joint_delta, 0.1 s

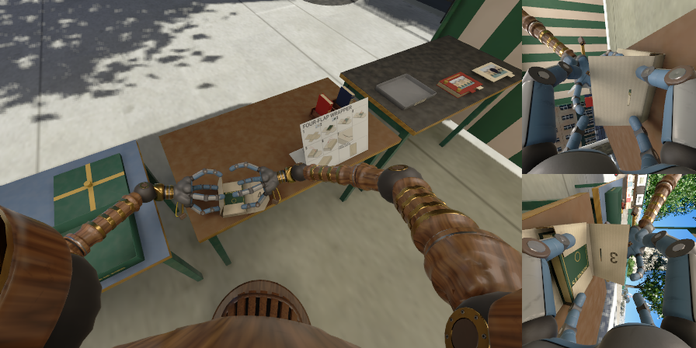R joints 22 58 -121 60 0 54 93, 572 149 105, -26 95 -19, 65 32 69, 160, tips 0 -90 179, 90 0 179, 0 90 179, -88 1 179. L joints 93 49 -119 88 129 -55 -61, 542 240 110, 26 -91 -31, -74 2 -68, 132, tips 0 76 179, 76 0 179, 0 -75 179, -76 0 178. Torso joints 557. Base. Camera 105 9 948, 55 5 -84, 9 -100 0

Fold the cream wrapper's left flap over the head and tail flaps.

R496495500491502504503504t500497500i500500500m500500500r482490496 L492479506483521489479501t500500500i500500500m500500500r500500500 B500500500
